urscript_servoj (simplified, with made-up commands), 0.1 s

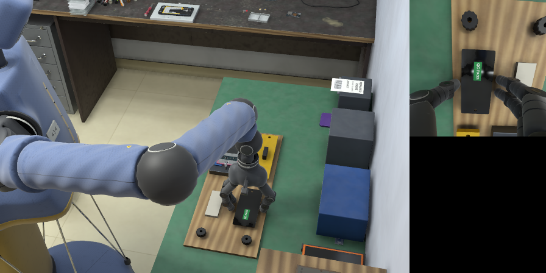R joints 118 35 -125 113 -65 14 3, 708 -185 852, -1 1 -100, -95 31 1, 74, tips 0 -49 177, 15 48 178, -15 48 178. Torso joints 566. Camera 577 -1273 2140, 1 74 -68, 100 -6 -5
servoj([2.0571, 0.6034, -2.1743, 1.9743, -1.1314, 0.2516, 0.0516])
rq_move(130)
set_thumb([0.000, -0.049, 0.177])
set_index([0.015, 0.048, 0.178])
set_middle([-0.015, 0.048, 0.178])
set_torso([0.566])

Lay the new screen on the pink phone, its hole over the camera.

servoj([2.0539, 0.6039, -2.1745, 1.9743, -1.1293, 0.2478, 0.0516])
set_index([0.015, 0.047, 0.178])
